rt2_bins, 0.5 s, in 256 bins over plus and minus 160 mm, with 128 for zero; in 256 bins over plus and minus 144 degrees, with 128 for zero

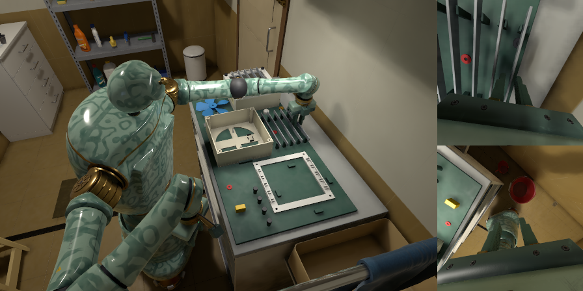R 387 -251 993, 1 -1 -100, -17 -98 1, 38. L 656 418 876, 0 0 -100, 87 49 0, 20. Base. Camera 549 -506 1659, -20 65 -73, 97 25 -4

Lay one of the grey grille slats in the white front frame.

0 128 128 128 128 128 128 167 128 128 128 128 128 128 255 128 128 128
